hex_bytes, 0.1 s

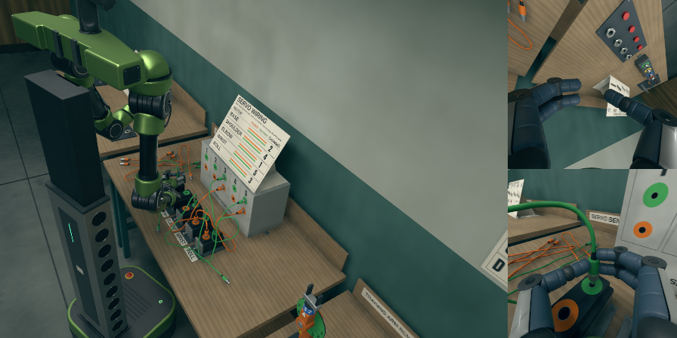R -256 1237 1590, 30 9 95, 95 -12 -29, 6, tips 0 -10 125, 12 12 131, -12 13 131. L -503 1015 1954, -14 85 51, -93 -29 23, 30, tips 0 24 129, 12 -23 131, -12 -23 131. Base. Camera 1359, 7 59 81, 99 -11 0

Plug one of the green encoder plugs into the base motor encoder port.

7ED7FF8047FD82880FFFF800800800800800800800800800800800800800800800C30800800800800800800800800800800800800
